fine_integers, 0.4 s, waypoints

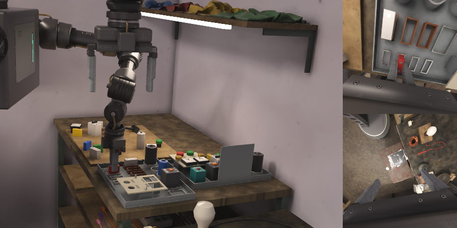R 459 -477 447, 0 0 -100, 97 26 0, 110. L 408 103 35, 0 0 -100, 37 -93 0, 13. Camera 514 -1391 628, 6 97 -25, 100 -4 7
45903,-47719,44742,19075,24919,38,11000,40775,10335,3457,-30850,-5909,22,1264

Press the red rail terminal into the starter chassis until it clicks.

46048,-47711,44784,19081,24923,23,11000,40797,10316,3444,-30849,-5906,24,2764
